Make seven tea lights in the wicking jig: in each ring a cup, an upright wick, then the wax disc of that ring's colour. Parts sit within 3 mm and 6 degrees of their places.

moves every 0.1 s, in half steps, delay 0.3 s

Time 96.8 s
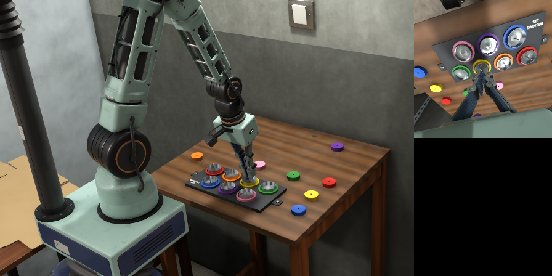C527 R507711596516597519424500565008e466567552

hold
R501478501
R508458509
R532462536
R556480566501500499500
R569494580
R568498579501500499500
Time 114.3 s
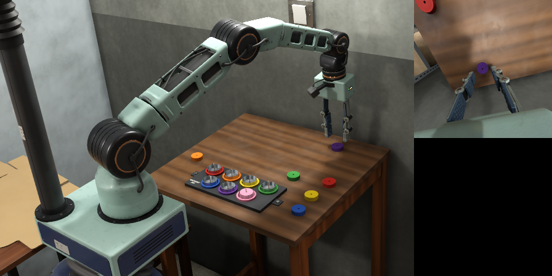C527 R574709636505600507424500565046e505614578

R500514500
R500504500
hold
hold
R500500500500500500487
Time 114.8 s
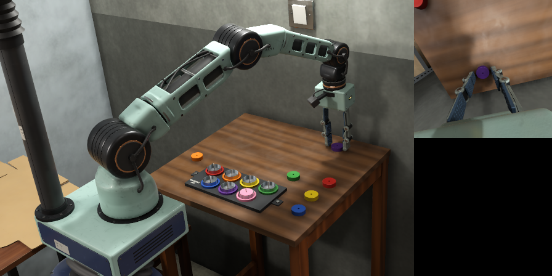C527 R574716635505600507424500565046e506617579

hold
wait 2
R500496500
R500474500
R495450497
R474434486
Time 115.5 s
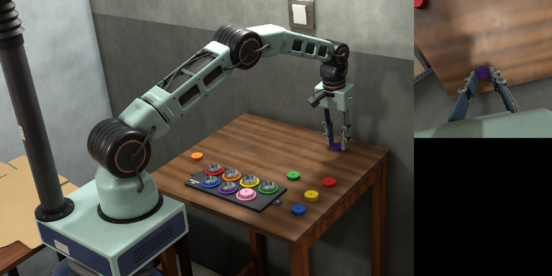C527 R574716635505600507424500565035e506617579

R448432472
R425454457
R411480451
R403496445e449418457
R403498445e449428457
